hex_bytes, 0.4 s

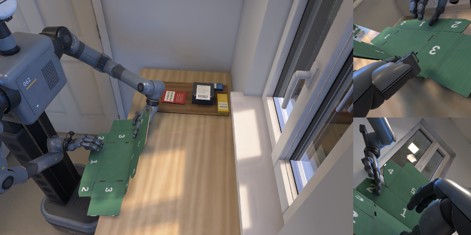R -381 1052 758, 87 47 -17, 46 -88 -9, 42, tips 17 21 123, 26 76 124, 6 84 124, -15 77 121. L -153 1047 891, 3 100 8, 41 -8 91, 43, tips 61 -91 68, 33 -144 95, 6 -157 97, -22 -144 97. Base. Camera 1896, 0 74 67, 100 0 0

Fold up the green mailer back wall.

8297BE8D976C7F080F8CF7F376880F7FB81A7FD80079380080080080079D6A79997DB7F384B8BD7F48077F78028208228007F47EE800800800800800800
